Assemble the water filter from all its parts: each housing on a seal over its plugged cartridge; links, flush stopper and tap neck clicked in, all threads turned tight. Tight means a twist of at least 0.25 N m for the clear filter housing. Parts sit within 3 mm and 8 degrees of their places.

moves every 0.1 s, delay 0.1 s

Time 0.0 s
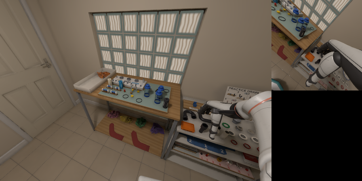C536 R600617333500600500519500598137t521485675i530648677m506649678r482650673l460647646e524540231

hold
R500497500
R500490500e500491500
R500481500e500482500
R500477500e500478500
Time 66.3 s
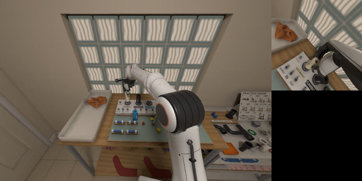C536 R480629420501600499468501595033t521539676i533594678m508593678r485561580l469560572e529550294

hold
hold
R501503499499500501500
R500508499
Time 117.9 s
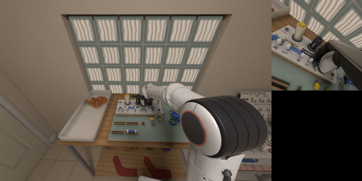C536 R517652398500600495505505600006t521553676i533580677m510580677r486560580l469559572e538541278

R501502497
R501498498
R500494498
R500494498
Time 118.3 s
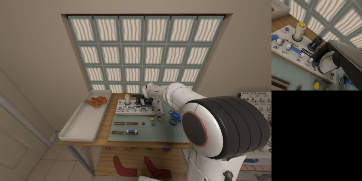C536 R517651397500600494505506600006t521554676i533580678m510581677r486560580l469559572e538541276

R500494498500500500500
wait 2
R501495498t503527489i498486494m498486493
Rt501509497i499495498m499495498
Rt500499500i500501500m500501500
Rt500498500
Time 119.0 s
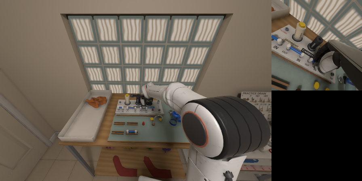C536 R517651397500600494505506600007t522554676i533582678m509582678r486560580l469559572e538541276

R500495499t500498500i500501500m501501500
R500495499t500497500i499501499m500501499
Rt500495500i500504499m500504499r500499502l500499502
Rt500495501i500504500r500498506
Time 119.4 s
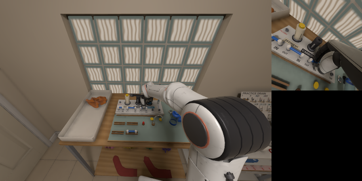C536 R517650397500600494505506600012t521551676i533584678m510584678r486560580l469559572e538541276

Rm499502500r500498505l500499506
Rt500498501r500498509l502496506
R501497499t500498500i501500500m499500501r500499507l501498508
R503488497t500499500r500499506
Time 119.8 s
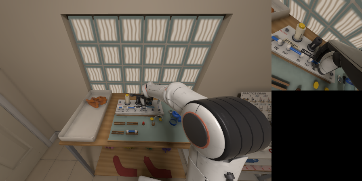C536 R517650397500600494505506600020t521546677i533588678m509587677r486557588l470556579e538541276

R504479495500499500500l500501504
R504480495501492500500r500500502l500500503
R504489496501485500500t500499500i500501500m500501500
R505493496500482500500
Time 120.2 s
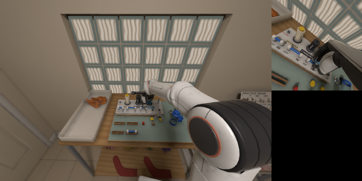C536 R518643396501600495497505600021t521545677i534587678m509587678r486557593l469556584e540540272

R506492495500482501500r500500501
R506490494500482501500t500499500i500501500l501500500
R506490493500482501500m500501500
R506491493501483501500
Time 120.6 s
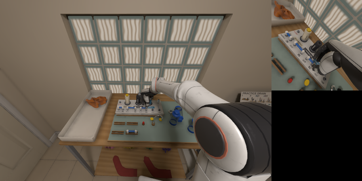C536 R520640394503600495469506595023t521544677i534589678m509588678r486557594l470556585e542539270

R507491493501483501500t500499500i500501500m500502500
R507492493500482501500
R506493494500482501500t500498500i500501500
R506495494500482501500i500501500
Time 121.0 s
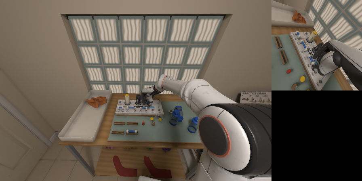C536 R523636391503600497445504583026t521543677i534590678m509590678r486557594l470556585e544539270

R506495493500482501500i500501500m500501500
R507497493500482501500
R506499493500482501500t501499500i500501500
R506501493499483501500
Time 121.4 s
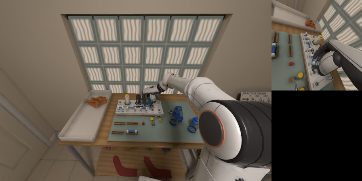C536 R525635389503600499424503565028t521542677i534591678m509591678r486557594l470556585e545540273

R506503493499482501500i500502500m500501500
R507505493499482501500t500499500
R507508493499482501500t500499500m500501500
R506510493499482500500
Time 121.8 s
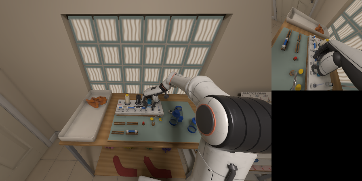C536 R527636386502600500409502541030t521541677i534592678m509592678r486557594l470556585e547542278

R506512493499482500500t500499500i500501500m500501500
R506513492499482501500
R507514493499482501500t500499500m500502500
R506514493499483500500t500499500
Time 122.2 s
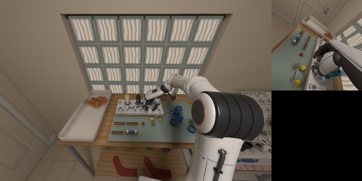C536 R530642383501600500401501514032t521540677i534593678m509593678r486557594l470556585e549545285

R506513492499483500500t500498500i500501500
R506513492500482500500
R506513493500482501500t500499500
R505511494499482501500
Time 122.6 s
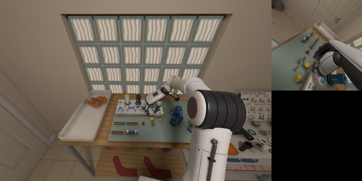C536 R532648380500600501401500487035t521538677i534594678m509594678r486557594l470556585e550548292

R505510495499483500500i500501500m500501500
R503514496499490499500
R502518496
R502512497
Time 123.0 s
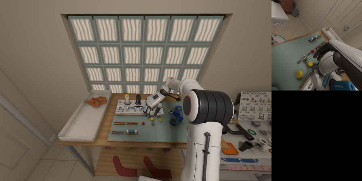C536 R534654379500600500405500468036t521538677i534595678m509595678r486557594l470556585e551552299

R502503498500500500500
hold
hold
R500507497i500499500m500499500
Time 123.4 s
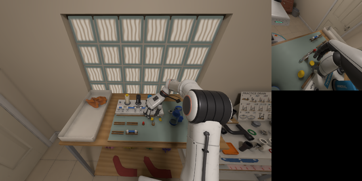C536 R534656379500600500405500468036t521538677i534595678m509595678r486557594l470556585e551553300

R500514496t500502500i500498500m500498500
R500516497t501505499i499498500m500497499r500500499l500500499
R500513498t500502500m500499500r499500500l500499500
R501508498i500499500l500499500
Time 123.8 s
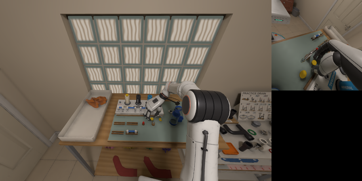C536 R534662378500600500405500468031t522541676i534593678m509593678r486557593l470556584e551554301

Rl500500501
Rt500499500
Rt500503500i500497500m500496500
Rt500505500i500495500m500494500
Ri500495500
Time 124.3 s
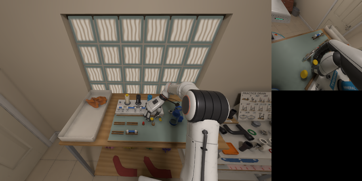C536 R534663378500600500405500468031t521541677i534592678m509593678r485557594l470555585e551554301

Rt500505500i500495500m500494500
Rt500499500i500495500m500499499
Rt500499500i500494500
Rt500506498i499498499m500496498r500500499l501500499
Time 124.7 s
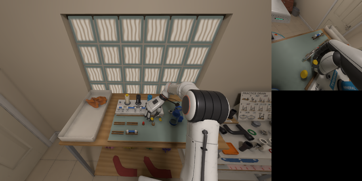C536 R534663378500600500405500468022t522545677i534587678m509587679r485557594l470555585e551554301

R500500499t501514496i499497498m500494498r501500496l501500496
Rt501512497i499499499m500495499
Ri499497499r500500496l501501496
Rt501511498i499496499m500494498r500500496l501501496
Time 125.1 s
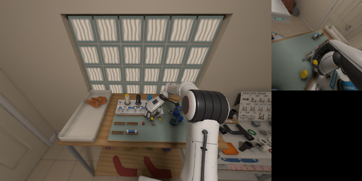C536 R534663378500600500405500468020t522545676i534586678m509586678r486557591l470555582e551554301

Rr500500496
Rr500501496l500501497
R500498499r500501496l500501497
R500490501500501500500
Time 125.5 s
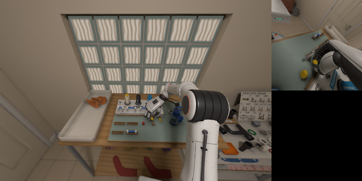C536 R534663378500600500405500468020t522546677i533586678m509587678r486557586l470557578e551554301

R501479504500502500500t500510497r500501496l500501497
R500467512500506500500
R500461520500510500500r499501497l500501497
R500458524500512500500t500511497i499495498r499502498l500501498
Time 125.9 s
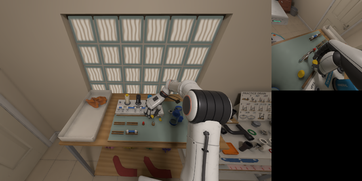C536 R534655380500600500404500472020t522546677i534586678m509587678r486558582l470558574e551553300

R500458525500512500500t500512496i499494498m499493497
R499458525500513500500t500514496m499492497r500502499
R499460526501513500500t500515496i499494498r500502499
R499467529501514500500
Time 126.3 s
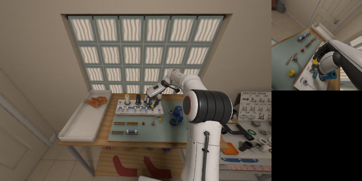C536 R533636391500600499400500491019t522546676i533586678m508586678r486560580l469559573e551553300

R500477532501516500500
R500487534501517500500
R499494534501517500500
R499499532501517500500
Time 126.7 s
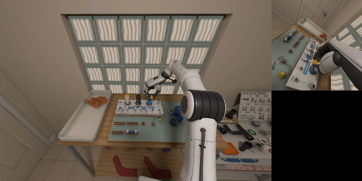C536 R533626403500600499401500511019t522546676i533586678m508586678r486561579l469559572e552557304

R499502528502516500500
R499506519502510500500
R500510510502504500500
R500508504502502500500
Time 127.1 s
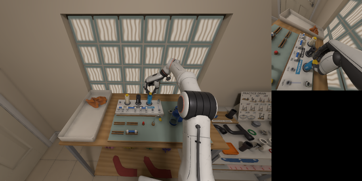C536 R532626417500600498406501535019t522546677i533586678m508586678r486561579l469559572e552561309

hold
hold
hold
R500502497502500499500
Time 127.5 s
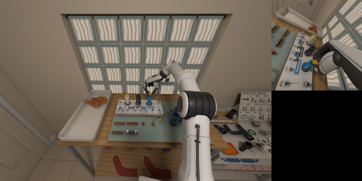C536 R532629419500600500407500537019t522546677i533586678m508586678r486561579l469559572e552561309

R500504495503500499500
R500506495503500499500
R500507497
R500505498
